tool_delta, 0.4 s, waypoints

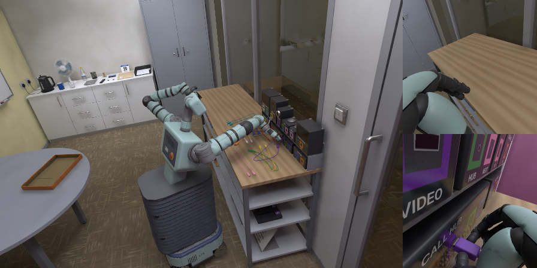R 423 984 1521, 57 82 3, 21 -12 -97, 8, tips 16 25 92, 15 52 94, 5 38 52. L -111 761 1899, 52 85 -2, -3 0 -100, 81, tips 13 10 103, 18 -89 104, 3 -90 105. Base. Camera 1013, -7 49 87, 99 13 0

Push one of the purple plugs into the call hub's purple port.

R483500491498500503504t499498499i500504497m500499506 L500500500500500500500i500500500m500500500 B500500500
